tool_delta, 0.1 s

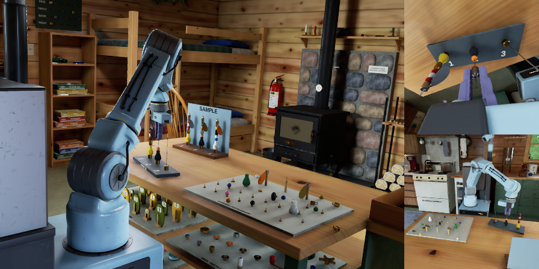R -145 308 1534, 1 100 0, 45 -1 -89, 13. Base. Camera 432, 1 19 98, 100 -6 0

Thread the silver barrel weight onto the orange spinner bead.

R499500518500500500497 B500500500
